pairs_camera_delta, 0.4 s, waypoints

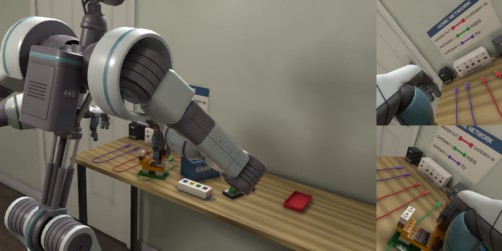R -121 136 1766, -8 94 34, 30 -30 91, 63, tips 21 16 153, 30 99 154, 5 99 154. L -402 27 1871, 1 80 60, -31 57 -76, 70, tips 21 -13 153, 30 -103 154, 6 -103 154. Base. Camera 1547, 5 -95 -31

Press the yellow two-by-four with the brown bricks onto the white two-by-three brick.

R: position x=+4 y=-37 z=-23 rotation rx=+1.3 ry=+0.3 rz=-0.6 grip=+10 thumb thumb_x=+0 thumb_y=-5 thumb_z=+0 index index_x=+0 index_y=+5 index_z=+0 middle middle_x=+0 middle_y=+5 middle_z=+0 | L: position x=+0 y=+1 z=+0 grip=-1 thumb thumb_x=+0 thumb_y=+0 thumb_z=+0 index index_x=+0 index_y=+0 index_z=+0 middle middle_x=+0 middle_y=+0 middle_z=+0 | base forward=+0 left=+0 turn_left=+0.0
